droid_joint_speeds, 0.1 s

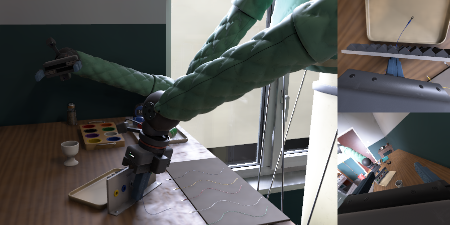R joints 22 23 2 88 101 -74 127, 859 -304 244, 38 92 -7, 89 -38 -23, 110. L joints 82 38 -117 98 -114 47 2, 787 153 22, 24 -15 -96, -91 -37 -17, 0. Torso joints 813. Camera 1098 892 431, -45 -85 -26, -88 47 1

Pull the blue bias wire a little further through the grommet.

[0.00, 0.00, 0.00, 0.00, 0.00, 0.00, 0.00, 0.00, -0.01, -0.03, 0.04, 0.00, -0.04, 0.06, 0.21, 0.87, 0.000]
